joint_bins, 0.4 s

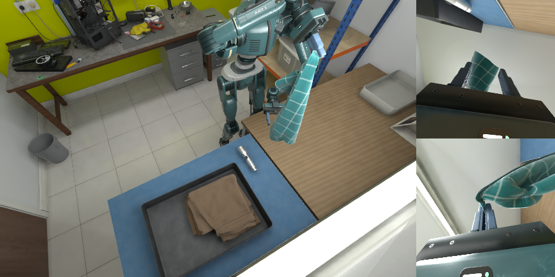R joints 126 34 -82 98 68 -86 -26, 545 -127 625, 88 0 -48, -48 0 -88, 3. L joints 41 15 -89 98 134 54 -87, 473 -110 164, 86 -50 -7, 51 86 0, 60. Torso joints 471. Base. Camera 908 -689 1021, -50 21 -84, 44 90 -4

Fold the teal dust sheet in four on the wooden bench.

128 127 128 128 128 128 128 5 117 86 132 90 111 155 129 140 128 128 128 128
